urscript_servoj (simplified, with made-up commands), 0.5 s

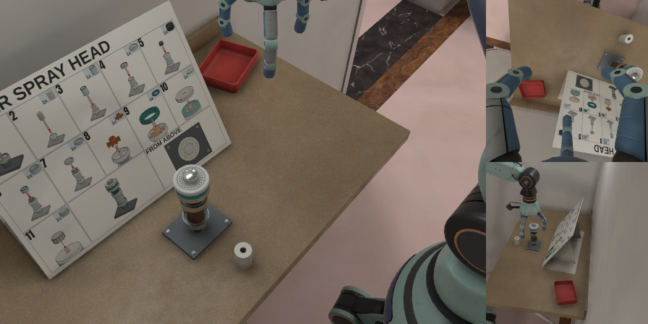R joints 16 -3 96 3 77 -79, 378 -101 281, 0 0 -100, 46 89 0, 117, tips 0 -67 147, 57 33 147, -57 33 147. Torso joints 214. Base. Camera 105 475 790, 29 -54 -79, -88 -48 0
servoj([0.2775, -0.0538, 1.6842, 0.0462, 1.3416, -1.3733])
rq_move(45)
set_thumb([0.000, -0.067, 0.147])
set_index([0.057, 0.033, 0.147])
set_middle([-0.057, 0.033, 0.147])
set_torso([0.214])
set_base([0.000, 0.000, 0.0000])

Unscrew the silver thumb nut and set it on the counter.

servoj([0.1043, -0.0660, 1.7593, 0.0155, 1.2695, -0.1264])
rq_move(108)
set_thumb([0.000, -0.054, 0.147])
set_index([0.039, 0.022, 0.147])
set_middle([-0.039, 0.022, 0.147])
set_base([0.000, 0.000, -0.0001])
